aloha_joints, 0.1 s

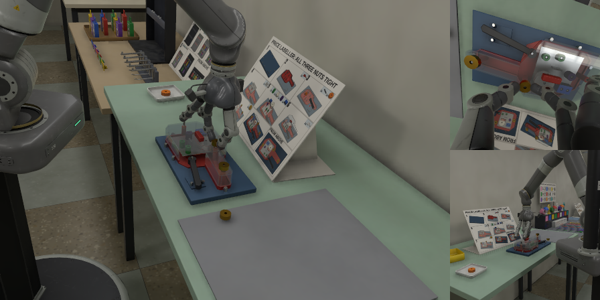R joints -22 19 -6 113 -13 56 -132, 521 139 947, 0 0 -100, -67 74 0, 20, tips 0 -22 176, 30 122 159, 0 21 177, -30 125 157. Torso joints 719. Base. Camera 607 -769 1450, -6 86 -51, 99 12 9
[-0.383, 0.333, -0.101, 1.974, -0.221, 0.979, -2.308, 0.13, 0.000, -0.022, 0.176, 0.030, 0.122, 0.159, 0.000, 0.021, 0.177, -0.030, 0.125, 0.157, 0.719, 0.000, 0.000, 0.000]

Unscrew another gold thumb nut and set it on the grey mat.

[-0.335, 0.333, -0.046, 1.976, -0.243, 0.973, -2.662, 0.04, 0.000, -0.014, 0.173, 0.030, 0.126, 0.156, 0.000, 0.010, 0.174, -0.030, 0.127, 0.156, 0.719, 0.000, 0.000, 0.000]
